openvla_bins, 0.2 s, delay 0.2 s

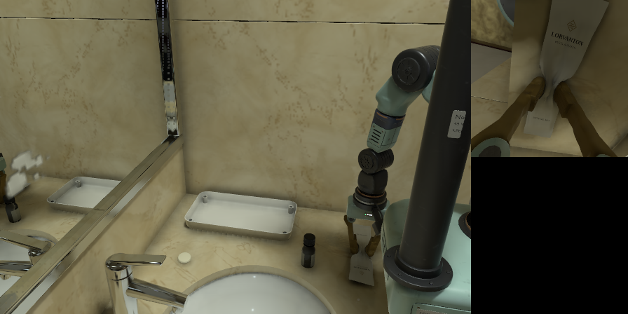R 287 205 906, 2 90 43, -97 -10 24, 16. Camera 594, -2 -90 -43

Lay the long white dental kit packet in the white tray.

128 128 128 128 128 128 34
